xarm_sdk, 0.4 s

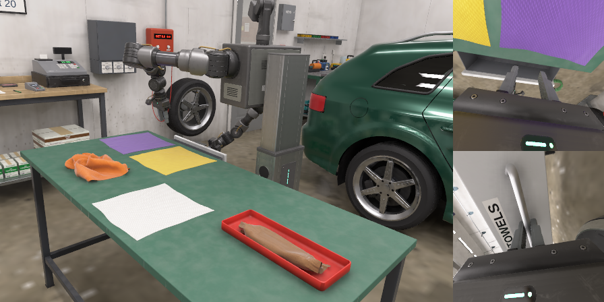R 480 -8 692, -3 94 -34, 2 -34 -94, 12. L 529 236 926, 3 -21 -98, 100 0 3, 42. Base. Camera -1121 1257 1389, 70 -64 -31, -66 -75 5
right.set_servo_cartesian([480.3, -8.3, 691.7, -109.8, -0.2, 2.0])
right.set_gripper_position(90)
left.set_servo_cartesian([528.5, 235.7, 926.0, 178.0, 12.1, 89.5])
left.set_gripper_position(327)
base.move(0.0, 0.0, 0.0)

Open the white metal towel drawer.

right.set_servo_cartesian([482.7, -67.5, 690.6, -110.2, 0.0, 2.2])
right.set_gripper_position(0)
left.set_servo_cartesian([528.4, 234.7, 926.4, 178.0, 12.0, 89.5])
